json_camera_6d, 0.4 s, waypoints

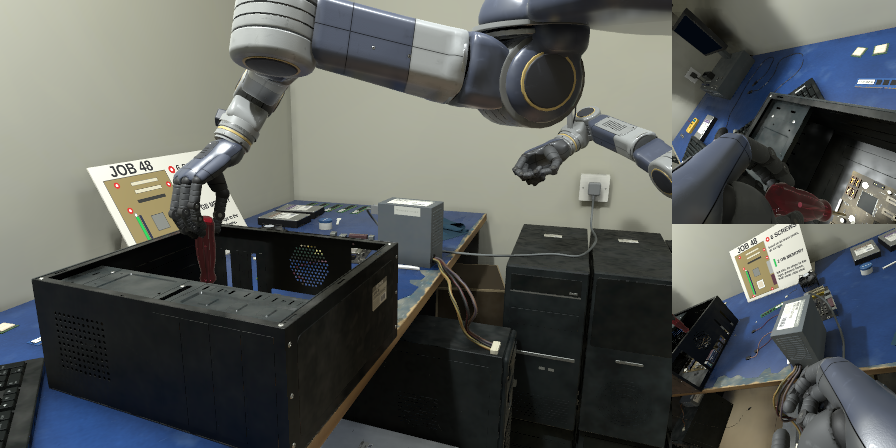R 466 -108 1236, -30 67 -68, -86 12 50, 7, tips 17 31 106, 18 63 108, 6 44 74, -10 40 66, -21 39 59. L -209 5 844, 7 98 19, 83 -17 54, 23, tips 16 -29 124, 22 -66 125, 4 -68 125, -13 -62 121, -28 -65 109. Base. Camera 411, -2 -97 -24
{"right": {"position": [0.466, -0.108, 1.236], "rotation": [-0.421, -0.729, -0.539, -0.855, 0.122, 0.504], "gripper": 0.007, "thumb": [0.017, 0.031, 0.106], "index": [0.018, 0.063, 0.108], "middle": [0.006, 0.044, 0.074], "ring": [-0.010, 0.040, 0.066], "little": [-0.021, 0.039, 0.059]}, "left": {"position": [-0.209, 0.005, 0.844], "rotation": [-0.557, -0.119, 0.822, 0.827, -0.168, 0.536], "gripper": 0.023, "thumb": [0.016, -0.029, 0.124], "index": [0.022, -0.066, 0.125], "middle": [0.004, -0.068, 0.125], "ring": [-0.013, -0.062, 0.121], "little": [-0.028, -0.065, 0.109]}, "base": [0.000, 0.000, 0.000]}

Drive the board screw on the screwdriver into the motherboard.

{"right": {"position": [0.467, -0.108, 1.236], "rotation": [-0.420, -0.730, -0.540, -0.856, 0.120, 0.503], "gripper": 0.007, "thumb": [0.017, 0.031, 0.106], "index": [0.017, 0.064, 0.108], "middle": [0.006, 0.044, 0.074], "ring": [-0.010, 0.040, 0.066], "little": [-0.021, 0.039, 0.059]}, "left": {"position": [-0.209, 0.012, 0.844], "rotation": [-0.981, 0.056, 0.187, 0.167, -0.257, 0.952], "gripper": 0.007, "thumb": [0.021, -0.066, 0.107], "index": [0.020, -0.044, 0.117], "middle": [0.005, -0.052, 0.118], "ring": [-0.013, -0.063, 0.121], "little": [-0.028, -0.066, 0.109]}, "base": [0.000, 0.000, 0.000]}
